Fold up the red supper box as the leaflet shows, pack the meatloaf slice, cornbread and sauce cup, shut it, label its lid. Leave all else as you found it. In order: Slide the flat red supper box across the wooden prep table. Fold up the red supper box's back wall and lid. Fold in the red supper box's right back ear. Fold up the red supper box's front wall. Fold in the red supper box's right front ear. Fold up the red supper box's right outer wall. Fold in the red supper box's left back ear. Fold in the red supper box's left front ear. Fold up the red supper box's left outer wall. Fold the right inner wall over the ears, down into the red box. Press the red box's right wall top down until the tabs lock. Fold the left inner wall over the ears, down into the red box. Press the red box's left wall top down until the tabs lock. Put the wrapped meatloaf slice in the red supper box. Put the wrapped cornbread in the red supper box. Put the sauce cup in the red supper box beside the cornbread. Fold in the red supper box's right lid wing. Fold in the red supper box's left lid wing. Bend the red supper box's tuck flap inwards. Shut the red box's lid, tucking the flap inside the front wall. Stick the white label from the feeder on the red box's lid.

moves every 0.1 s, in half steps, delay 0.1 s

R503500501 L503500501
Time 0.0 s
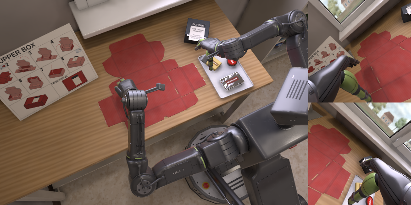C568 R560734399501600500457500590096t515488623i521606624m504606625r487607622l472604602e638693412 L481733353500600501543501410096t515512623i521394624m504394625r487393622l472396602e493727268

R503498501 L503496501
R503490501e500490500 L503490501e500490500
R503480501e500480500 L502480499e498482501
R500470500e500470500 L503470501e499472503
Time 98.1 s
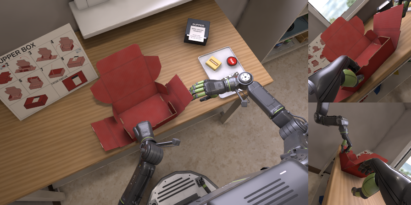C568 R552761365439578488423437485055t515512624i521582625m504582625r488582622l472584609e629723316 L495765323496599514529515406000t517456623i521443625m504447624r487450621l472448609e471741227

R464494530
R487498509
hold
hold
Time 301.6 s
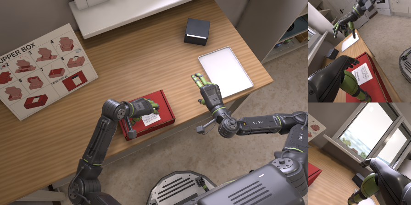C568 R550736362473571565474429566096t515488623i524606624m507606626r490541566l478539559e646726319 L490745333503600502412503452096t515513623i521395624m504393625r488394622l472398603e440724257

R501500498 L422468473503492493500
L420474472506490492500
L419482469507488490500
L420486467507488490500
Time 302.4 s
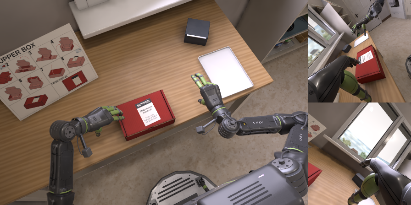C568 R550736362473571565474429566096t515488623i524606624m507606626r490541566l478540559e646726319 L453734319517598514424522439096t515513623i521395624m504393625r488393622l472396602e429720231

L466494484
hold
hold
hold
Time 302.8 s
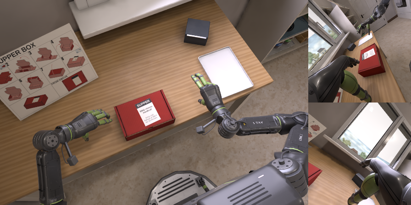C568 R550736362473571565474429566096t515488623i524606624m507606626r490541566l478539559e646726319 L449733318518597516426524437096t515513623i521395624m504393625r488393622l472396602e428719228

hold
hold
hold
hold
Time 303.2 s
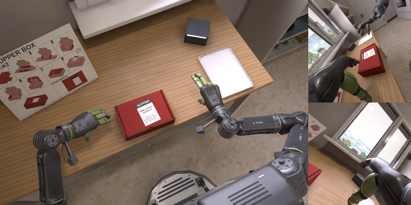C568 R550736362473571565474429566096t515488623i524606624m507606626r490541566l478539559e646726319 L449733318518597516426524437096t515513623i521395624m504393625r488393622l472396602e428719229

hold
hold
hold
hold
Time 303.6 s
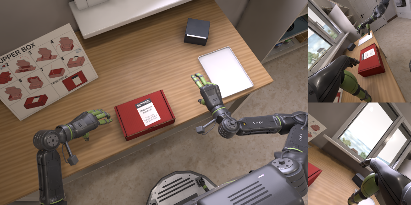C568 R550736362473571565474429566096t515488623i524606624m507606626r490541566l478539559e646726319 L449733318518597516426524437096t515513623i521395624m504393625r488393622l472396602e428719229

done
